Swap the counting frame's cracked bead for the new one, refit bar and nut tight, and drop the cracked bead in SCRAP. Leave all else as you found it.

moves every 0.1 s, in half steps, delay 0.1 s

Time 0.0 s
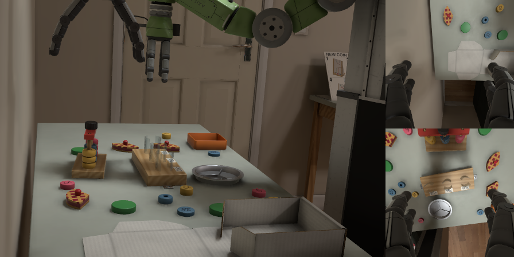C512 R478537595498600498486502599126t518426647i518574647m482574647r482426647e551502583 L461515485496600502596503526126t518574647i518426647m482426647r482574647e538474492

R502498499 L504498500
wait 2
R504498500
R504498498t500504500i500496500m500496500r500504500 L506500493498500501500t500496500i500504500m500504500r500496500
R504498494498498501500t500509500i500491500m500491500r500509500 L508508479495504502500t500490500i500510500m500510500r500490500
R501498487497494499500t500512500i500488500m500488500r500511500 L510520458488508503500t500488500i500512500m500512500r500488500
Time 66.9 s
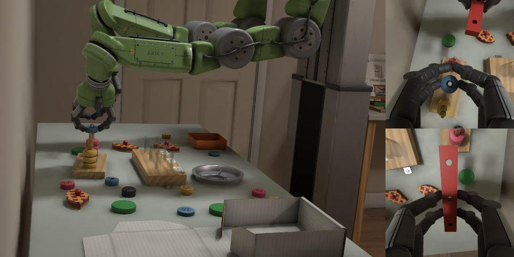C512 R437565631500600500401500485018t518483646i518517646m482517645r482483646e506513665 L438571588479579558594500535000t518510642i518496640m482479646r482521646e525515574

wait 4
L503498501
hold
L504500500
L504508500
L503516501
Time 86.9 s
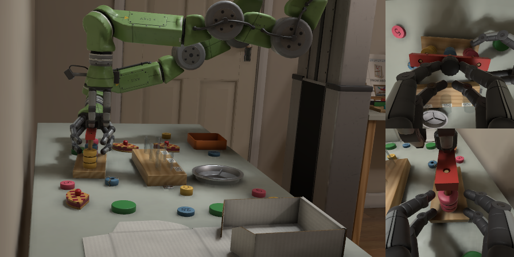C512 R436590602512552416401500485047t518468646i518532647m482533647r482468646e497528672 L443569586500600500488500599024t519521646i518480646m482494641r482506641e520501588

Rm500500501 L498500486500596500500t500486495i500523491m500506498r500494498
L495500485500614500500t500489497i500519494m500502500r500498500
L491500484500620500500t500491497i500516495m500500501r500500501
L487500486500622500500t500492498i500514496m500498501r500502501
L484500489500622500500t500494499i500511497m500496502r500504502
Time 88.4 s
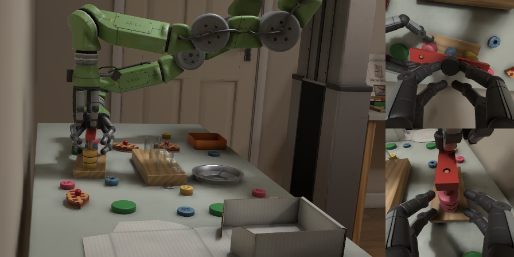C512 R436590602513552416401500485047t518468646i518532647m482533646r482468647e497527672 L434569585500600500514500401025t519521646i518480647m482490643r482510643e511508588

L504500518500622500500t500496499i500507498m500496502r500505502
L507500516498622501500i500508498r500504502
L511500515500622500500t500493498i500510497m500501500r500499500
L514502511500620500500i500511497
L517502508500620500500t500493498i500510497m500502499r500498499
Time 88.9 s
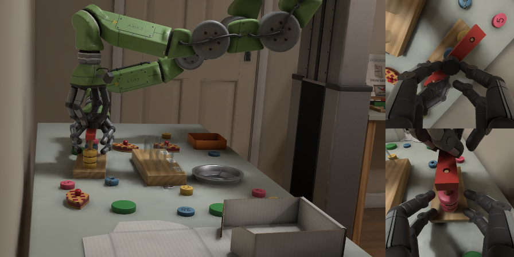C512 R436590602513552416401500485047t518468646i518532647m482533646r482468647e497527672 L436570590500600500419500441025t519522647i518480647m482488644r482512644e513513590

L518500505500622500500t500494498i500508497m500499500r500501500
Rr500507499 L518500501500622500500t500495499i500507498m500497501r500503501
Rm500498501 L518500496500622500500t500496499i500506498
L515500495500608500500t500498499i500504499m500499500r500501500
L511500495500586500500t500500499i500501500m500502499r500498499
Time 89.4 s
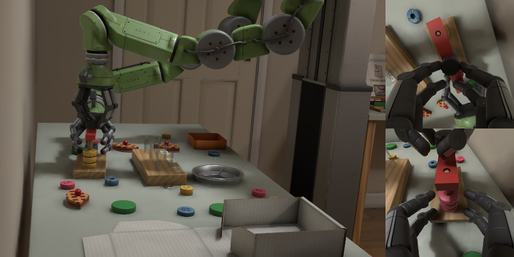C512 R436590602513552416401500485047t518468646i518532647m482533647r482468647e497527672 L441569590500600500409500541026t519522647i518479647m482487645r482514645e517519590

L507500495500556500500t500501500i500499500m500501499r500499499
Rm500498500 Lt500502500i500499500m500499500r500501500
L497502499500494500500t500502500i500499499m500498500r500502500
L495502502500464500500t500503500i500498499m500497500r500503500
L491500504500434500500t500505500i500494499m500489501r500510501
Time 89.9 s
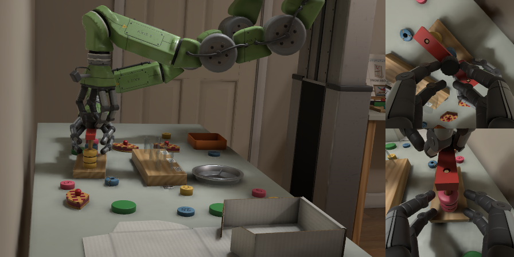C512 R436590602512552416401500485047t518468646i518532647m482532647r482468647e497528672 L441570590499600500418500557031t519524646i518477647m482487644r482514644e518520590

L486500504500404500500t500503500m500488502r500511502
Rm500498500 L484500503500386500500i500496500m500489502r500510502
L482500499500378500500i500499500r500506501
L482498495500378500500r500504501
Rr500508499 L483500492500378500500
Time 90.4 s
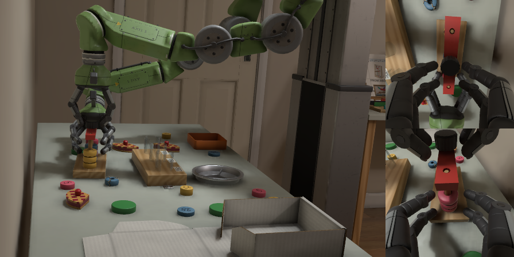C512 R436590602513552416401500485047t518468646i518532647m482532647r482468647e497528672 L437570590500600500408500460039t519528646i518472646m482474646r482526646e514513590

Rm500497500 L486500489500378500500
L489500485501378502500
L492498482501378502500
L496500480500380500500
L500500480500378500500
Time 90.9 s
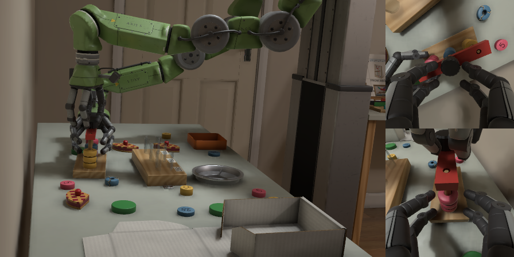C512 R436590602513552416401500485047t518468646i518532647m482532647r482468647e497528672 L435569587500600500482500402039t519528646i518472646m482474646r482527647e512508589

L505500481500378500500m500499500
L508500483500378500500
L511500484500380500500
L514500487500380500500
L518500490500378500500
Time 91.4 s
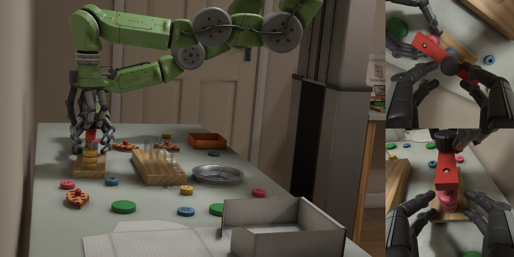C512 R436590602513552416401500485047t518468646i518532647m482532647r482468647e497528672 L436569582500600500578500437039t519528646i518472646m482473646r482527647e513503587

L517500495500378500500
L519502498500378500500
L518500501500378500500
L518500505500378500500
Rm500497499 L516500511500380500500
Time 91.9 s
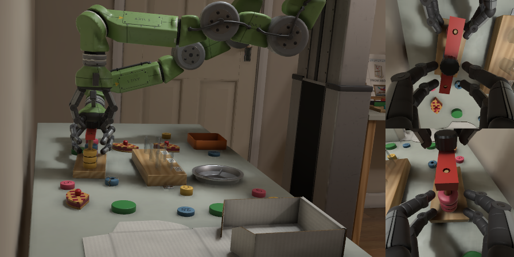C512 R436590602513552416401500485047t518468646i518532647m482532647r482468647e497528672 L441569582500600500587500549039t519528646i518472646m482473646r482527647e518499586

L513500514500378500500
L511500515500378500500
L506500515500378500500
Rr500508499 L502500514500392500500t500495500i500505500m500504500r500495500
Rm500496500 L501500513500414500500
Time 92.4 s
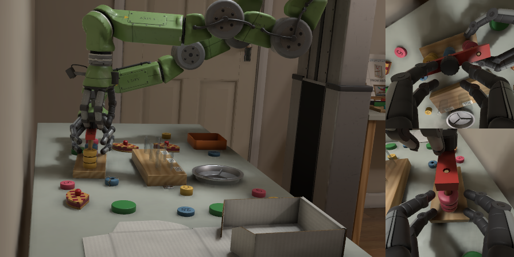C512 R436590602513552416401500485047t518468646i518532647m482533646r482468646e497527672 L443569586500600500500500600038t519527646i518473646m482473646r482527647e520498588

L500500509500446500500r500495500
L500500504500474500500t500495500i500505500m500504500r500495500
Lm500504500
Lt500499500i500501500m500501500r500499500
Rm500496500 Lt500494498i500510497m500508498r500491497
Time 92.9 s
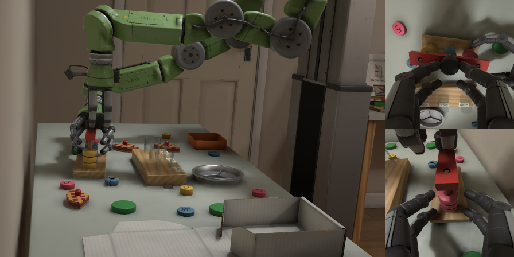C512 R436590602513552416401500485047t518468646i518532647m482533646r482468646e497527672 L443569587500600499475500597028t519521647i518477647m482479646r482520647e520498589

L501500497500514500500t500487495i500520493m500517494r500482493
L501500493502536499500t500482493i500526489m500523490r500476489
L500500489502566499500t500484494i500524490m500516493r500484493
Rm500496500 L497500484500596500500i500522492m500507498r500493498
L495500483501614502500t499488496i500517494m500502500r500499500
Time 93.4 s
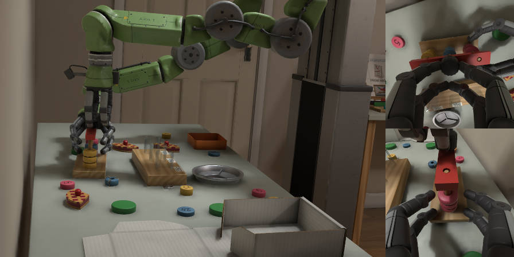C512 R436590602513552416401500485047t518468646i518532647m482532646r482468646e497528672 L443569586500600500508500600024t519520646i518479646m482493641r482505640e520499588

L493498484500622500500t499491497i500514496m500499502r500502502
Rm500495500 L487500486500622500500t500493498i500511497m500496502r500504502
L484500489500622500500t500495499i500508498m500494503r500506503
L483500492500622500500t500496499i500506498m500493502r500507502
L483500496500622500500t500496499i500505499m500493502r500506502
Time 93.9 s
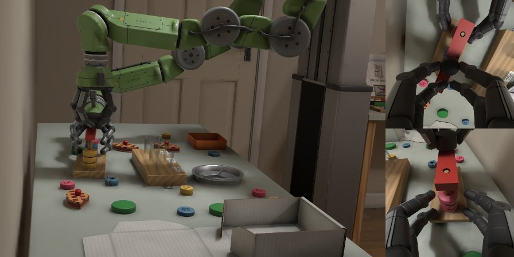C512 R436590602512552416401500485047t518468646i518532647m482532647r482468646e497528672 L441569582500600500591500541026t519521647i518479647m482488644r482509644e518503586

L482500499500622500500t500497499i500504499r500505501
L482500504500624500500m500496501r500504501
L484500507500622500500t500496499i500505499m500499500r500501501
L486500513500622500500t500494498i500508498m500503499r500497499
L489500514500622500500t500491498i500511497m500506498r500494498
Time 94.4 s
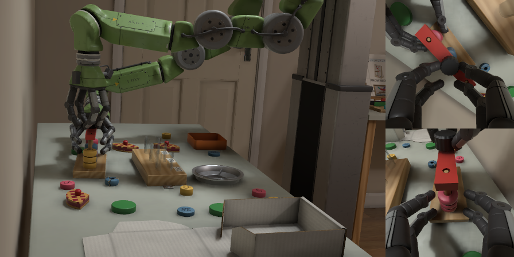C512 R436590602512552416401500485047t518468646i518532647m482532647r482468646e497528672 L436569583500600500571500430026t518521647i518479647m482483645r482515645e513506587

L492500517500622500500
Rm500496500 L495500518500622500500t500493498i500510497m500503499r500497499
L500500520500622500500t500494498i500508498m500498501r500501501
L504500518500622500500t500495498i500506498m500496501r500504501
L507500516500622500500t500496499i500504499m500495502r500505502
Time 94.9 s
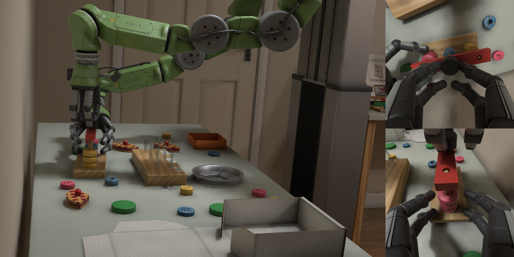C512 R436590602512552416401500485047t518468646i518532647m482532647r482468646e497528672 L435569587500600500471499404026t519521647i518479647m482486645r482511644e512509589

L511500515500620500500m500496501
L515502513500620500500t500497499i500503499m500497501r500503501
L517500510499622498500m500497501r500503501
L518500505499622498500i499502500
L518500501500622500500t500496499i499503499m500499500r500501500
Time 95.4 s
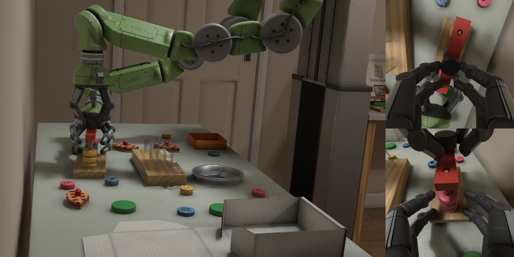C512 R436590602512552416401500485047t518468646i518532647m482532647r482468646e497528672 L438569590500600499405500470027t519522647i518479647m482482646r482516646e514513590

L519502498502622499500t500494498i499506498m500503499r500497499
L517502495500608500500t500497499i500503499m500502499r500498499
Rr500508500 L513500494500586500500t500501500i500500501m500500501r500500501
L508500494499556498500t500502500i500499500m500497501r500503501
Lt500502500i500498500m500496501r500504501
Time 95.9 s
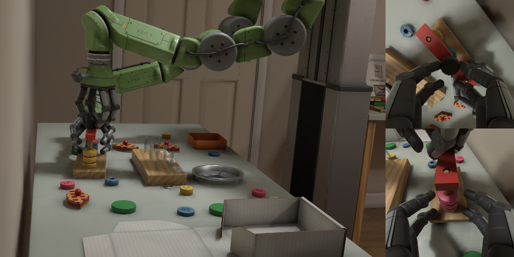C512 R436590602512552416401500485047t518468646i518532647m482532647r482468647e497528672 L442570590499600500418500557028t519522647i518478647m482482646r482516646e518519590

L499500498500494500500t500502500i500498500m500496500r500504500
L495500502500466500500t500503500i500497500m500496500r500504500
L491500504500434500500t500505500i500495500m500494500r500508500
L486500504500404500500t500503500i500496500
Rr500507499 L484500503500386500500m500496500r500506500
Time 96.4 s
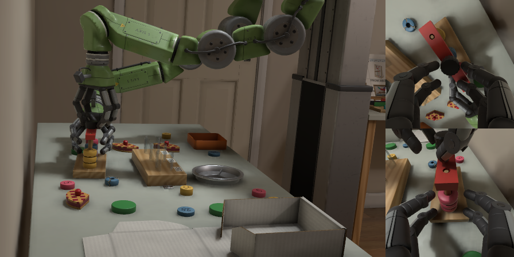C512 R436590602513552416401500485047t518468646i518532647m482532647r482468647e497527672 L440570590500600500406500534037t519527647i518474647m482476647r482523646e517517590

Rm500496499 L482500499500380500500
L483498496501380502500
L483498492501380502500i500500499
L486500489500380500500
L487500486500380500500
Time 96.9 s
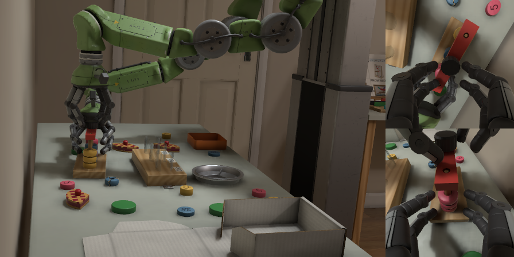C512 R436590602513552416401500485047t518468646i518532647m482532646r482468647e497527672 L436570589500600500425500434039t519528647i518472647m482473647r482527646e514511590

L492500482500380500500
L496498480500380500500
L500500480500380500500
L504500483500378500500
L508500483500380500500
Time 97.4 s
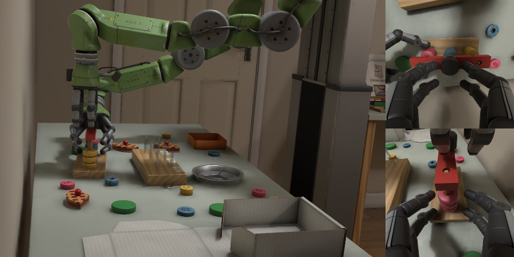C512 R436590602513552416401500485047t518468646i518532647m482532646r482468647e497527672 L435569585500600500532500405039t519528647i518472646m482473647r482527646e512504587

L510500483500380500500
Rr500506499 L513500485500380500500
L516500491500378500500
L517500495500380500500
L518500496500380500500
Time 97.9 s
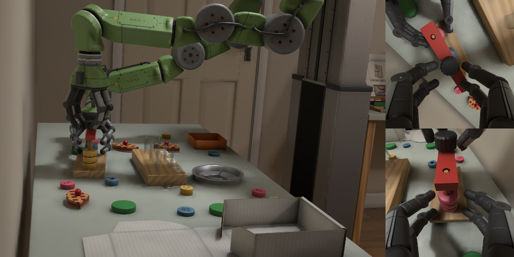C512 R436590602513552416401500485047t518468646i518532647m482532646r482468646e497527672 L438569582500600500596500473039t519528647i518472646m482473647r482527646e514501586

Rm500497500 L520500500500380500500
L518500505500380500500
L515500509500380500500
L514500511500380500500
Rr500506500 L513500514502380499500
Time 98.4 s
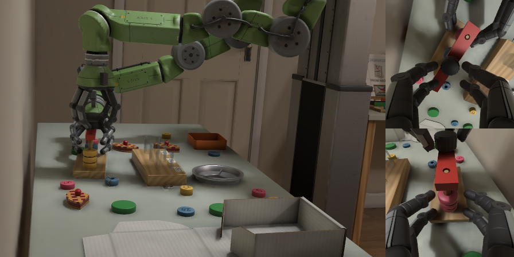C512 R436590602513552416401500485047t518468646i518532647m482532646r482468646e497528672 L442569583500600500570501571039t519528647i518472646m482473647r482527646e518498587

L507500516500380500500
L505500515500392500500t500494499i500504500m500505500r500495500
L501500513500416500500
L501500508500446500500t500494500i500504500m500505500
L499500503500474500500t500496500i500504500m500505500r500495500
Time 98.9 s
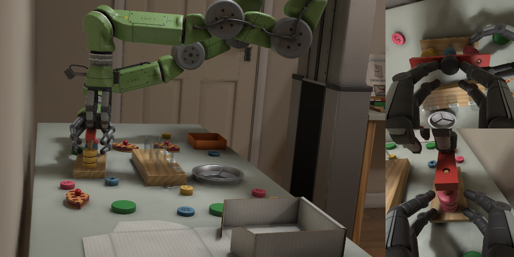C512 R436590602513552416401500485047t518468646i518532647m482532646r482468646e497528672 L443569586500600500488500599031t519523646i518475646m482477647r482523646e520498588

Lt499500500i500504500
Lt500499500i500501500m500501500r500499500
Rm500497500r500506500 Lt500492497i500509497m500509497r500491497
L501500497500514500500t500484494i500518493m500519492r500482492
Rm500497501 L502500495500536500500t500480492i500525490m500524489r500477489
